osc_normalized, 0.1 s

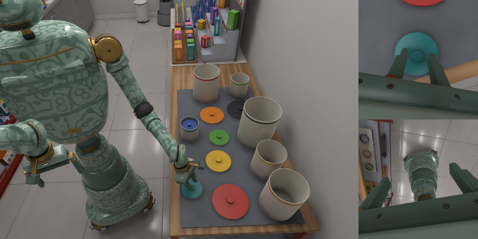R 409 -40 348, 0 0 -100, 0 -100 0, 110. L 481 406 57, 27 21 -94, 61 -79 0, 38. Base. Camera 904 196 982, -64 25 -72, 40 92 -4

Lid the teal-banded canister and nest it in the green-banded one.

[0.000, 0.000, 0.000, 0.000, 0.000, 0.000, -1.00, 0.001, 0.002, -0.043, 0.000, 0.000, 0.000, 0.31, 0.000, 0.000, 0.000]
